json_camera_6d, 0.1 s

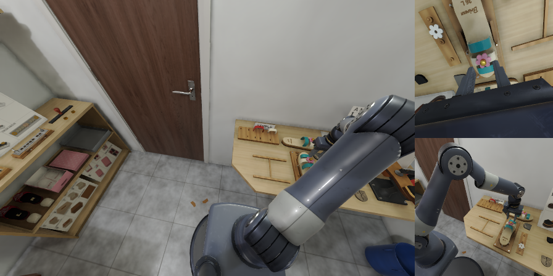R 565 90 719, 0 61 79, -98 -15 11, 37. Base. Camera 760, 0 -61 -79
{"arm": {"position": [0.565, 0.090, 0.719], "rotation": [-0.188, 0.778, -0.600, -0.982, -0.151, 0.112], "gripper": 0.037}, "base": [0.000, 0.000, 0.000]}

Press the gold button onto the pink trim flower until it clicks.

{"arm": {"position": [0.551, 0.077, 0.680], "rotation": [-0.188, 0.777, -0.601, -0.982, -0.152, 0.112], "gripper": 0.051}, "base": [0.000, 0.000, 0.000]}
